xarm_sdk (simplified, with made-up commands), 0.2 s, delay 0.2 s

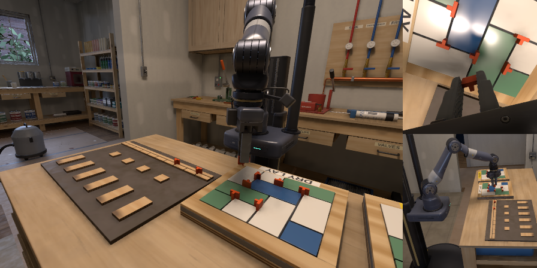R 549 211 110, 0 0 -100, 78 62 0, 21. Base. Camera 968 419 290, -75 -61 -27, -63 77 2
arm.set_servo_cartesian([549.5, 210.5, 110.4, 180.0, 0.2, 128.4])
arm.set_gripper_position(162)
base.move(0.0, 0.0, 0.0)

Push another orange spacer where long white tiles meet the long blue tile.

arm.set_servo_cartesian([552.5, 316.9, 94.6, 179.7, 0.1, 97.7])
arm.set_gripper_position(0)
base.move(0.0, -0.1, 0.0)
